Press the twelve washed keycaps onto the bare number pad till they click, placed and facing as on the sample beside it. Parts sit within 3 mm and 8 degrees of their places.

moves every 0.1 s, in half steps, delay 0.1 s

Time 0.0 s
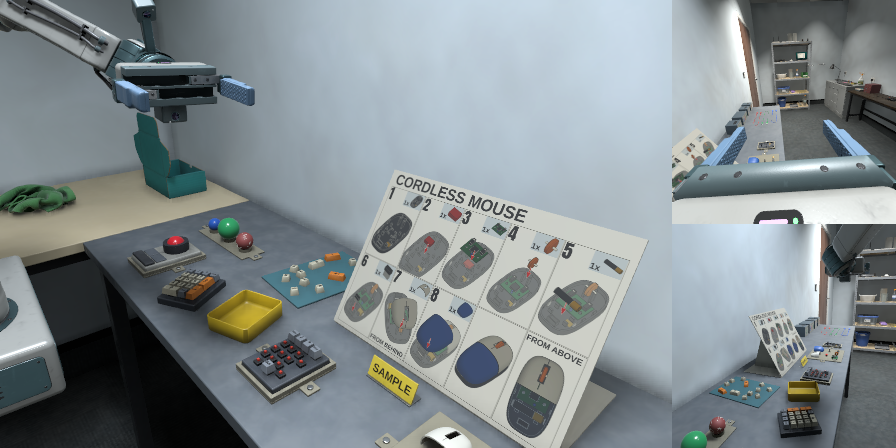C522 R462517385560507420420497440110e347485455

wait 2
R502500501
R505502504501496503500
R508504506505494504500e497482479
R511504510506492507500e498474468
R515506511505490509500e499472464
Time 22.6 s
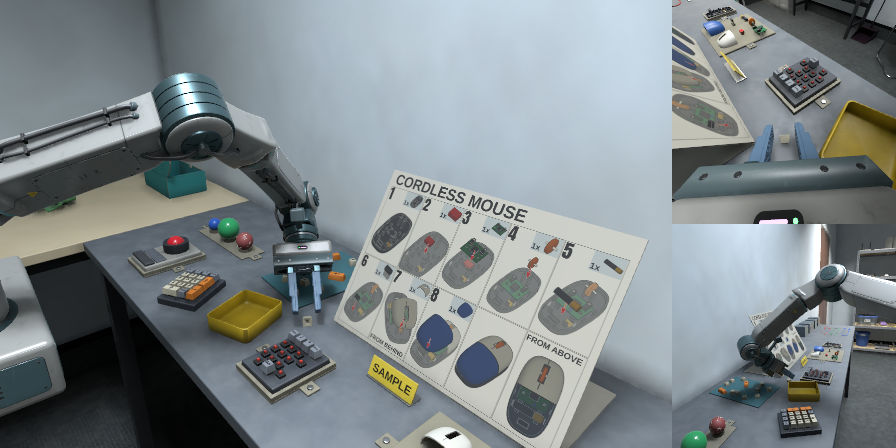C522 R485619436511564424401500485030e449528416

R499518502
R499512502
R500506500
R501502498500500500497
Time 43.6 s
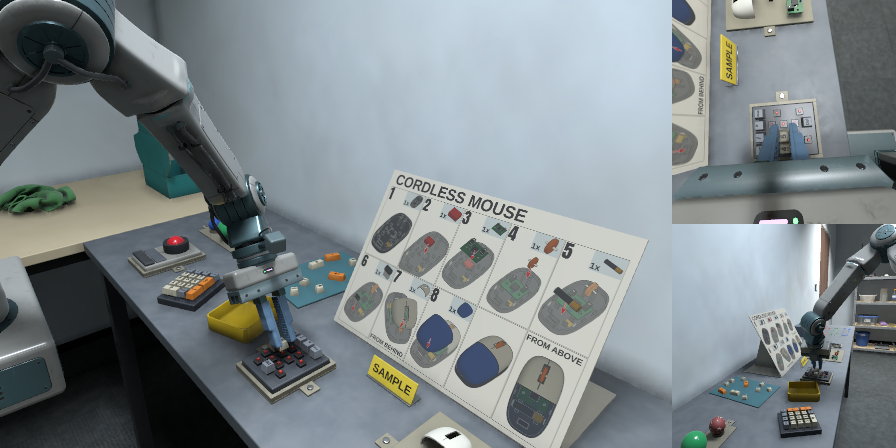C522 R479614406531588465424500435014e433497373

R500514500
R500514500500500500504
R500516500
R500520500
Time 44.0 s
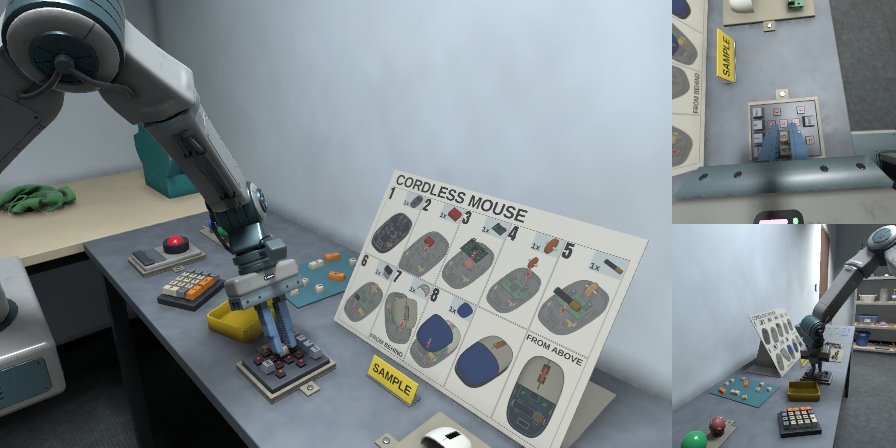C522 R479617406531588464424500435014e435499374

R500526500
R500526500
R500526500
hold
hold
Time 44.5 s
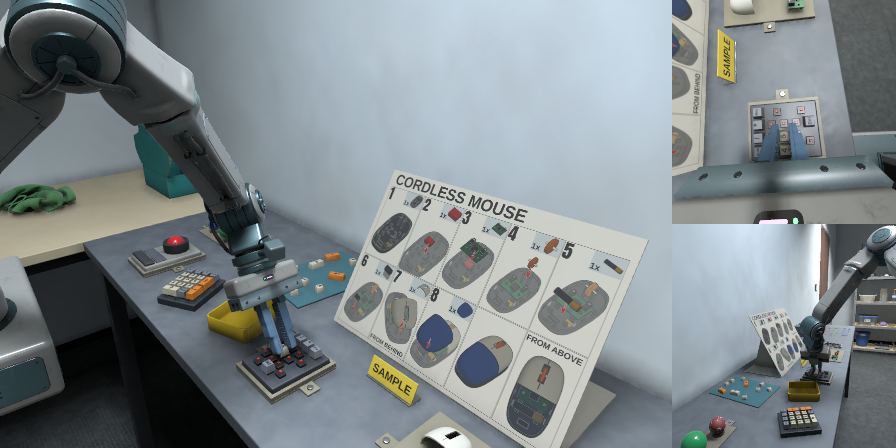C522 R479617406532588464424501435014e436500375

R500512500
R500502500
R500498500
R500498500502500501510
R500498500500500500508
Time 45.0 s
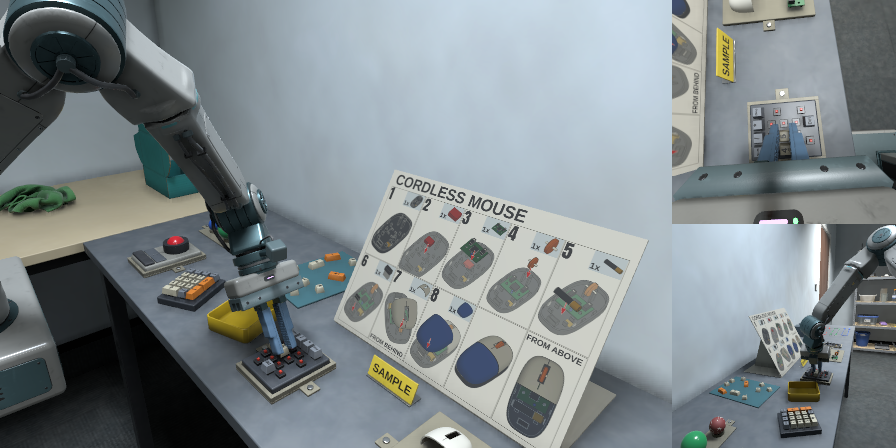C522 R479617406531588464424500435014e435499374

hold
hold
R500496500
R501480503e492490494
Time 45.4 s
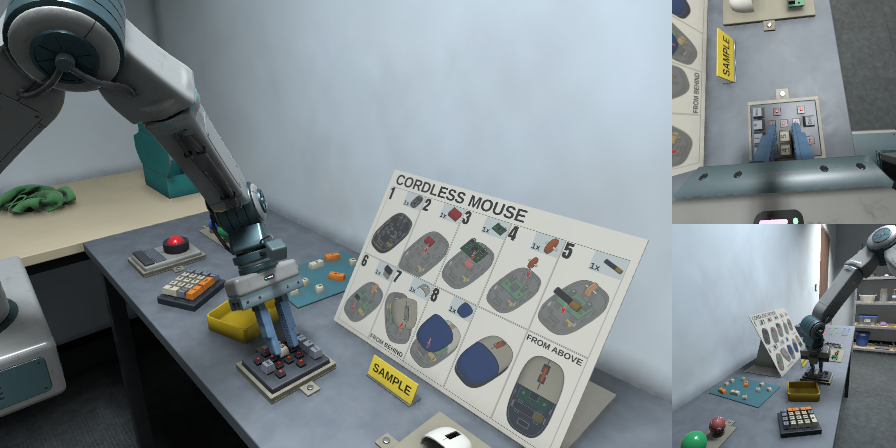C522 R479617406531588464424500435022e435499374

R501462512500494500500e483478494
R503456535500482500500
R508460562500468500500
R514470586498456499500
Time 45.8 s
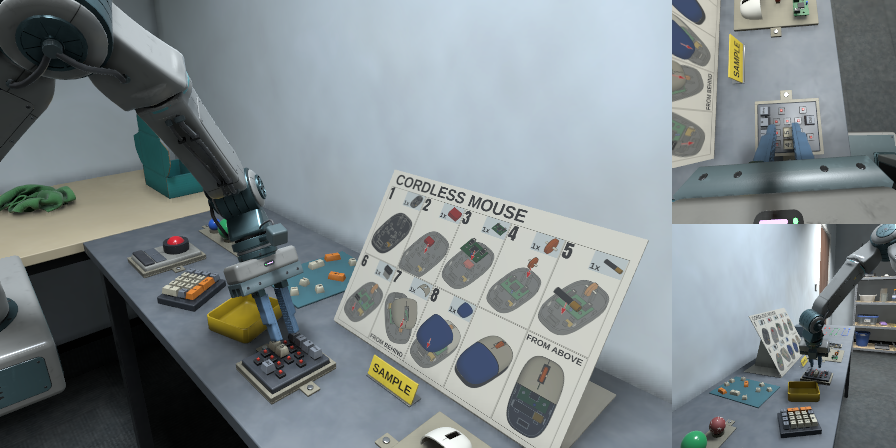C522 R479610409533588466427500431022e432495374

R520478598499448497500
R525484601499446497500e513510524
R530488601501444498500
R535494599501444498500
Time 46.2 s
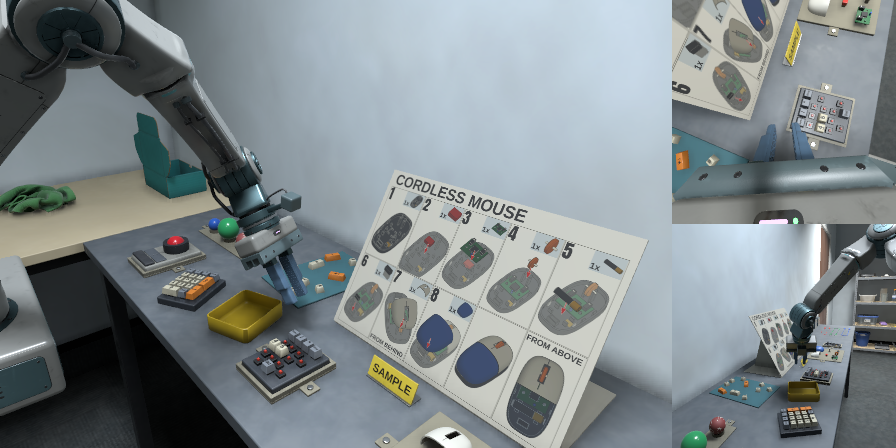C522 R483605429543588479455500410022e433495380

R539498599501444498500
R543502596501444498500e529534518
R547504593501444498500e531540515
R550508590501444498500e533546515
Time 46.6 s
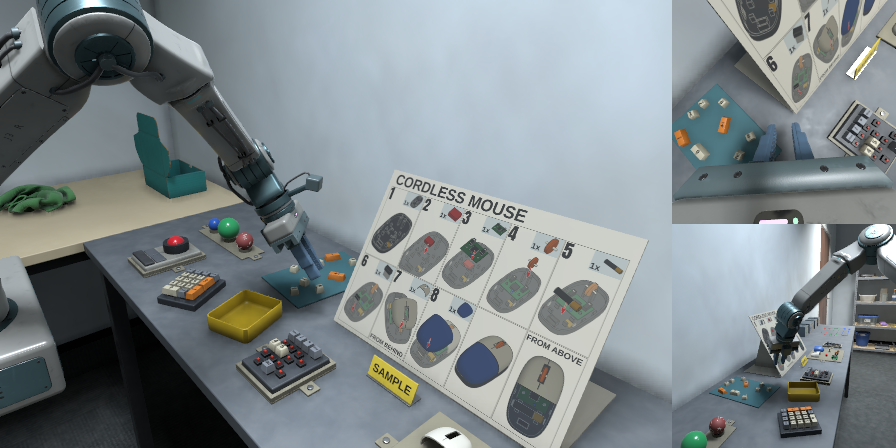C522 R491604449549587497494500400022e437500385

R554514588501444498500e534552516
R560520584501446498500e537562515
R562526580501448498500
R554532568503454499500
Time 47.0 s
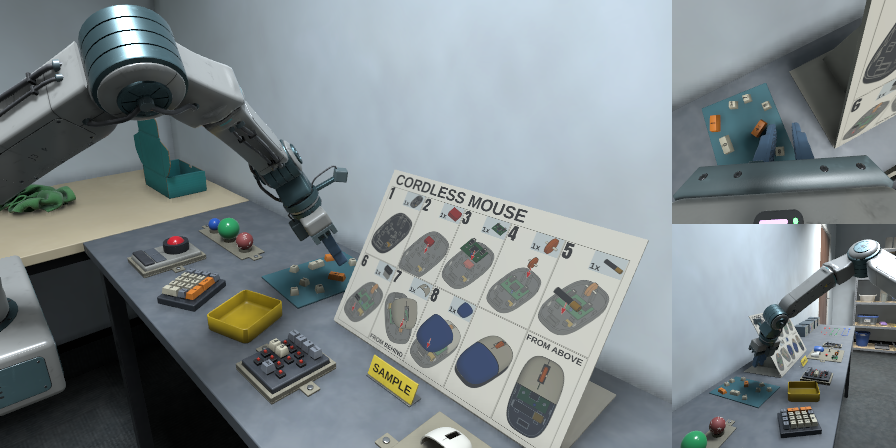C522 R502607467547587516534499406022e445511388

R544536552504462497500
R530534530503476499500
R517530515501488498500
R506518505
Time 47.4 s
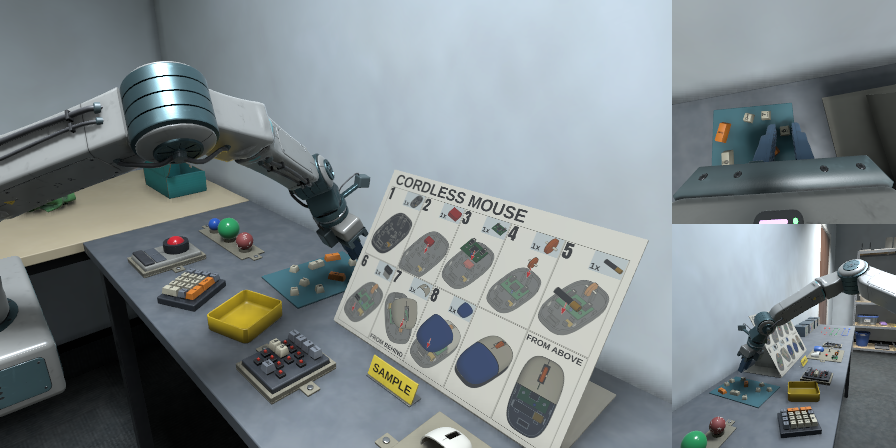C522 R512614478541586529558500418022e451524391

R502510501
hold
hold
hold
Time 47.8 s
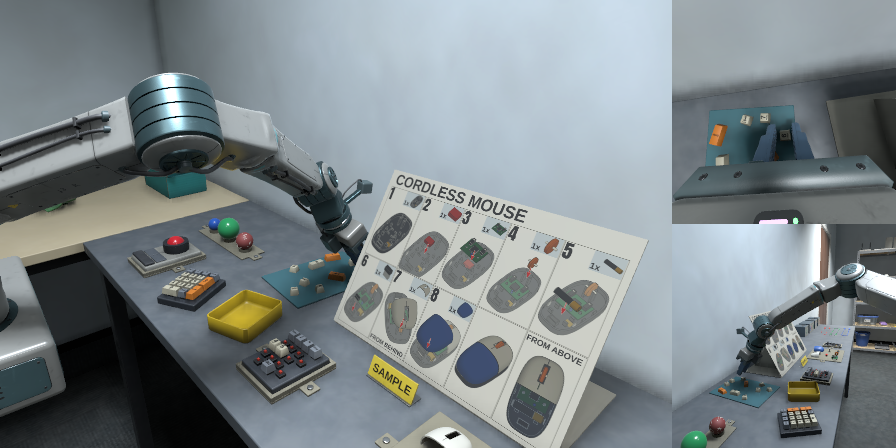C522 R513617479541586530559499419022e452526392

R498512499
R500524500499498502500
R500528500
R500520500
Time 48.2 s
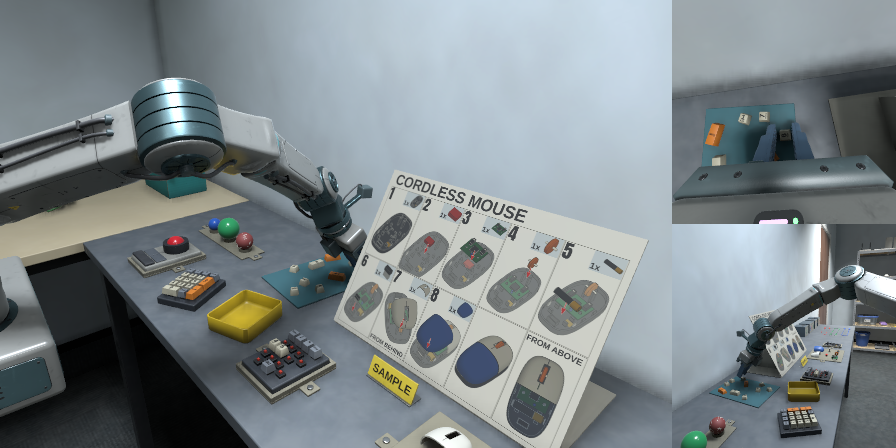C522 R513620479541586530560500420022e452527393

R498512499
hold
hold
R500498500500500500497
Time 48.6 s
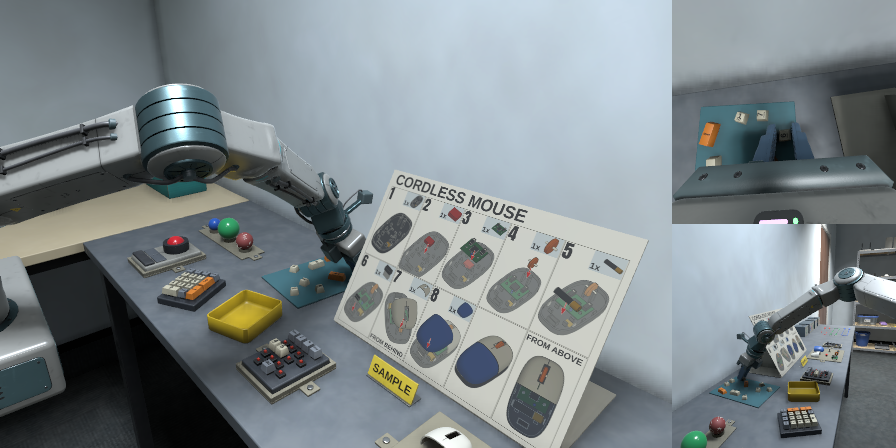C522 R513622479540586530560500420022e453529393

R500498500500500500496
hold
R500500500500500500497
hold
